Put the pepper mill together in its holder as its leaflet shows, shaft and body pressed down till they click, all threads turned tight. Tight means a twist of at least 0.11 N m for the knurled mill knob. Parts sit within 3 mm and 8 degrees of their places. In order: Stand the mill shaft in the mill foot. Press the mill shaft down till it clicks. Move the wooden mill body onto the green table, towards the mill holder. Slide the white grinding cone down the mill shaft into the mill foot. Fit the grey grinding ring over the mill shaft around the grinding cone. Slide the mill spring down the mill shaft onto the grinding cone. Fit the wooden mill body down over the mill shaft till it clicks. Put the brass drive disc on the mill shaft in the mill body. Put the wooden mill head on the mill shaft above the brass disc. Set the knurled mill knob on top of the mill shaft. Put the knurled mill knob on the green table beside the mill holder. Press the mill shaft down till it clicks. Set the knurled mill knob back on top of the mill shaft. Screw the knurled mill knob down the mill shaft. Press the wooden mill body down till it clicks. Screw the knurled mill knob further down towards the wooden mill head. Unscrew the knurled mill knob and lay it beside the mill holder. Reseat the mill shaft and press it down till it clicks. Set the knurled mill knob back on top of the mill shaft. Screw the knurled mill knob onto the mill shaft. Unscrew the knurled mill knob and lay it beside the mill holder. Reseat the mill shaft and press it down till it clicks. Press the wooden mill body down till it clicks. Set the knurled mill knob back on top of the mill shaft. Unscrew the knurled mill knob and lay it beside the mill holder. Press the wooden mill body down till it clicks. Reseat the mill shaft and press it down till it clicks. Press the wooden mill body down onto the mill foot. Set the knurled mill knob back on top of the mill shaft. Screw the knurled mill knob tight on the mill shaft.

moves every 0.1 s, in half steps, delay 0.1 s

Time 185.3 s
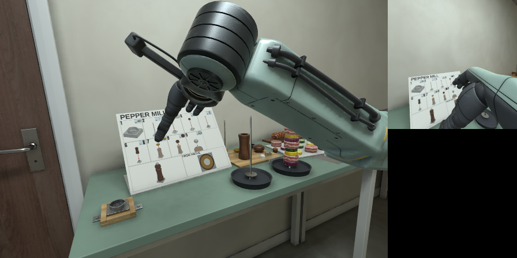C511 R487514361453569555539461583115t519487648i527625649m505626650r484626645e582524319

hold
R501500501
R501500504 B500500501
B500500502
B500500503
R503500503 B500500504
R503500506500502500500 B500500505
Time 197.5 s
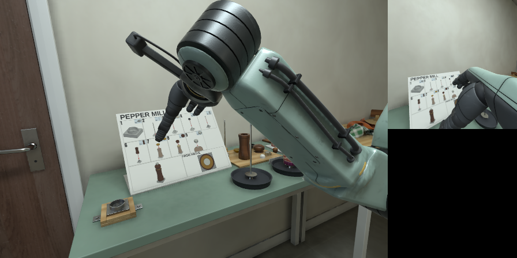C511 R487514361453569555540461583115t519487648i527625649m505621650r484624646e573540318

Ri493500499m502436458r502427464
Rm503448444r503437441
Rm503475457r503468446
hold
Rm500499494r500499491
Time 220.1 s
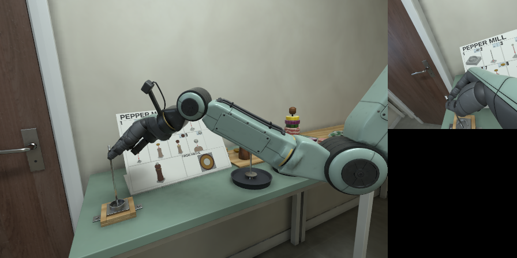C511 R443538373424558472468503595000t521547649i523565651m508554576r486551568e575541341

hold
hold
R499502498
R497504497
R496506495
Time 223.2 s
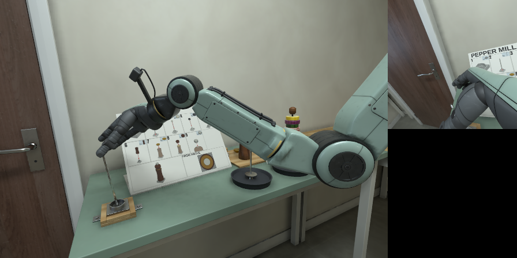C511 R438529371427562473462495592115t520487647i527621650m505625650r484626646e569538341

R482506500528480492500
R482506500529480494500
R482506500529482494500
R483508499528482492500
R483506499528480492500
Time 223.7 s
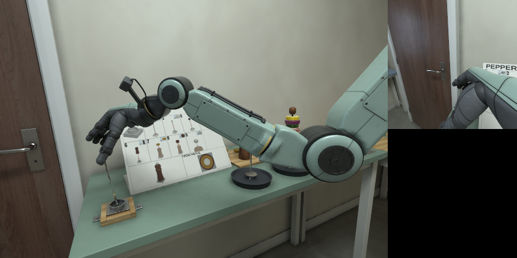C511 R433532371437574479445475579115t520487647i527621650m505625650r484626646e565535343

R483506499528480492500
R483506499529482494500
R483508499529482494500
R482506497529480494500
R482506497528480492500
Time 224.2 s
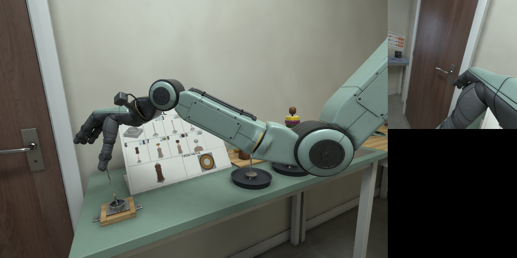C511 R427534371446584492428459555115t520487647i527621650m505625650r484626646e560531344

R483508499528482492500
R482508500529482494500
R482510497528480492500
R483518496528482492500
R486538499522486495500
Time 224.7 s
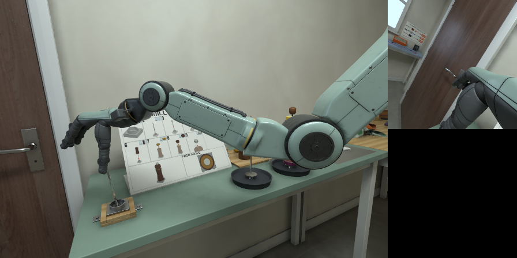C511 R423538371453588506416453529115t520487647i527621650m505625650r484626646e556528344

R489558499516488497500
R494564500509494498500
R500560500
R502546499
R502532499
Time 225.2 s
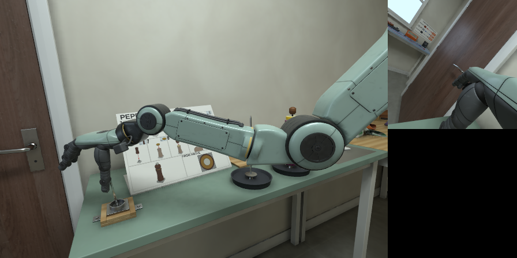C511 R421552371455588511414453520115t520487647i527621650m505625650r484626646e557529344

R502520499
R503514500
R506508500
R511506501
R515506503
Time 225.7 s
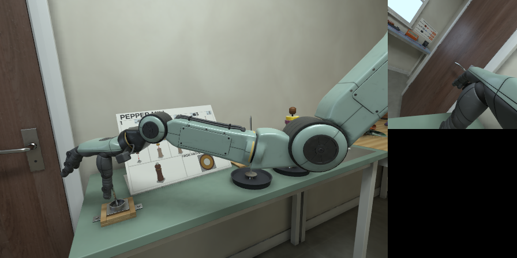C511 R423556371455588511414453521115t520487647i527621650m505625650r484626646e559530344

R517508504
R514510504
R510514502
R504520502
R501526502
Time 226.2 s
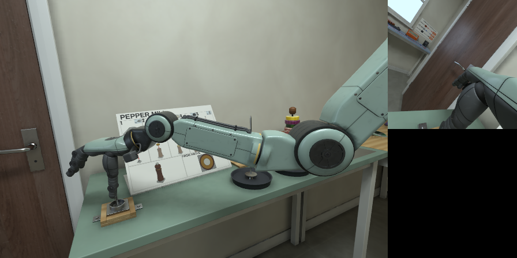C511 R426556372455589511414454520115t520487647i527621650m505625650r484626646e561532344

R501530502
R501532502
hold
R500532500t499500500
hold
hold
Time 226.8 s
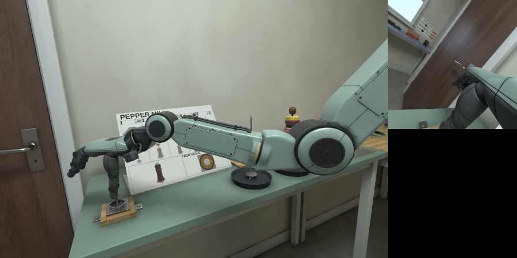C511 R426557372456589510413455521115t520487647i527621650m505625650r484626646e561532344

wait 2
R498518501
R498504501
R498488501t498500500
R500470500
R500444500t499501500
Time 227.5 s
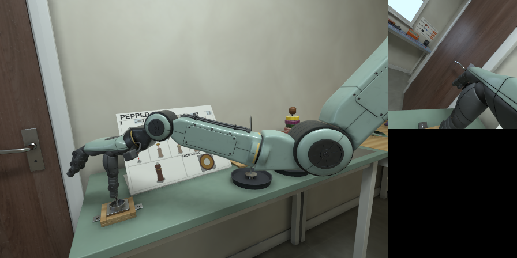C511 R426556372456589510413455521115t520487647i527621650m505625650r484626646e561532344

R502424499500500503500
R503416497490504501500
R506414495479510500500t500499500
R508420491473514502500t501499500
R511436488470516502500
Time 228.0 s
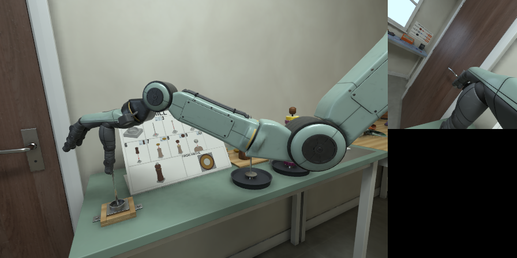C511 R426535371454589505415455528115t519487647i527621650m505625650r484626646e558529345

R513446491469516500500
R516452497469514500500
R521464503469514500500
R526472509469516500500
R532480512469516500500
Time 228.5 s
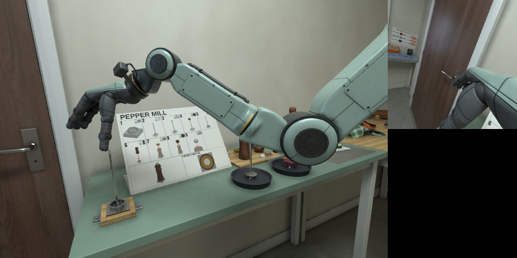C511 R431520369452586484423467554115t520487647i527621650m505625650r484626646e556527347

R534488515469516500500
R538496520469516500500
R541500523469514500500
R539504524472514501500
R536506524473514499500
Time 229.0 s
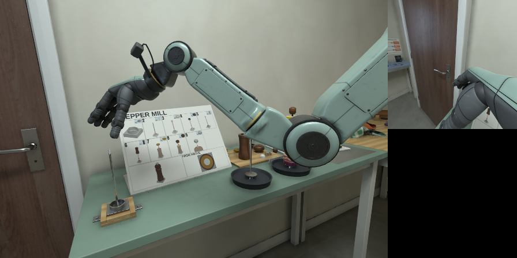C511 R441517373448579468432484571115t520487647i527621650m505625650r484626646e560530350

R531506521477510501500
R524506516483508502500
R519506513489506499500
R512504508492504499500
R505502503
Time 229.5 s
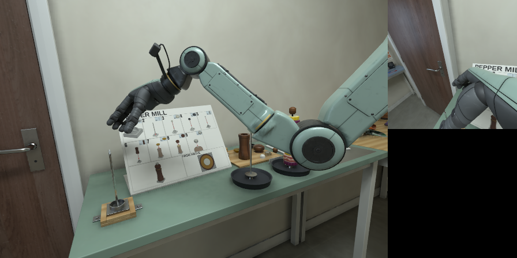C511 R448519377444571459440498580115t520487647i527621650m505625650r484626646e565533352

hold
hold
hold
Ri501504499r500498500
Ri502504499m501500500r499476500
Ri503504499m502500500r500438483
